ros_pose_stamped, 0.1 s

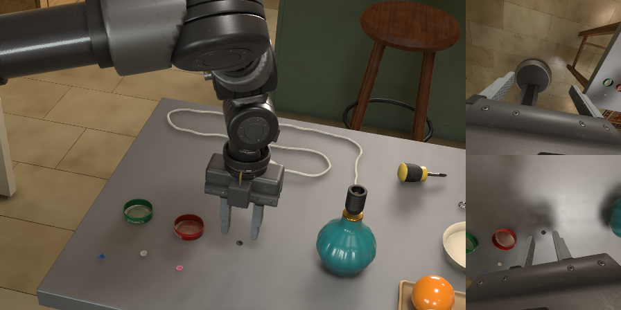R 381 -623 35, 0 0 -100, 0 -100 0, 36. L 455 -51 278, 0 0 -100, 0 -100 0, 110. Camera -395 -759 739, 80 16 -58, 23 -97 5
right_pose: {position: {x: 0.3808, y: -0.6233, z: 0.0354}, orientation: {x: -1.000, y: -0.001, z: 0.000, w: 0.001}}
right_gripper: {position: 0.0359}
left_pose: {position: {x: 0.4546, y: -0.0506, z: 0.2782}, orientation: {x: -1.000, y: 0.000, z: 0.000, w: 0.000}}
left_gripper: {position: 0.1100}

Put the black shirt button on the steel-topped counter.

right_pose: {position: {x: 0.3810, y: -0.6235, z: 0.0341}, orientation: {x: -1.000, y: 0.000, z: 0.000, w: 0.000}}
right_gripper: {position: 0.0210}
left_pose: {position: {x: 0.4546, y: -0.0504, z: 0.2782}, orientation: {x: -1.000, y: 0.000, z: 0.000, w: 0.000}}
